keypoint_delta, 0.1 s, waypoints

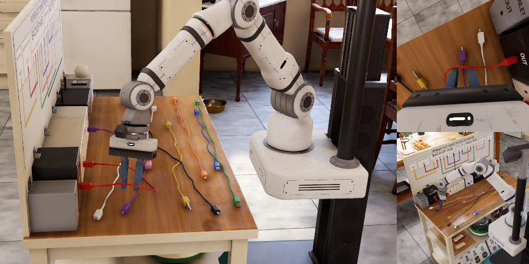R -149 656 1263, -6 96 -26, -98 -1 19, 22. Base. Camera 1471, 1 37 93, 100 -3 0

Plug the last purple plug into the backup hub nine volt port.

R500501499500499501500499501 B500500500
